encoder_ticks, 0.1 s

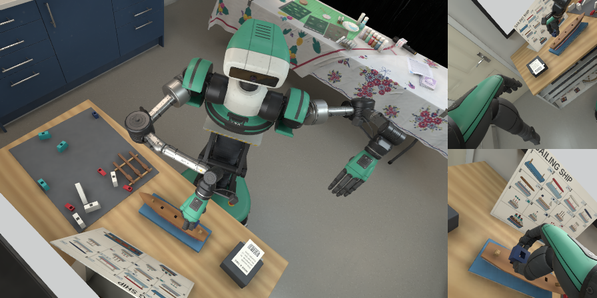R joints 87 28 -83 104 45 -96 92, 527 -39 139, 0 0 -100, 94 -33 0, 25, tips 15 27 124, 24 66 126, 7 67 125, -10 43 56, -22 41 51. L joints 92 118 -50 120 124 -84 -18, 297 412 364, 0 1 -100, -87 49 1, 96, tips 15 12 123, 21 -106 124, 4 -106 125, -13 -107 122, -28 -104 102. Torso joints 243. Base. Camera 894 -8 1146, -59 -1 -81, -25 95 17
3038,2362,1099,3234,2558,956,3091,25,15,27,124,24,66,126,7,67,125,-10,43,56,-22,41,51,3100,3388,1480,3411,3459,1087,1840,96,15,12,123,21,-106,124,4,-106,125,-13,-107,122,-28,-104,102,243,0,0,2048

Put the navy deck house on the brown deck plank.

3025,2295,1090,3169,2535,975,3090,10,16,41,121,23,59,123,6,61,123,-10,44,56,-21,41,52,3101,3388,1481,3412,3460,1086,1842,96,15,12,123,21,-106,124,4,-106,125,-13,-107,122,-28,-104,102,243,0,0,2048
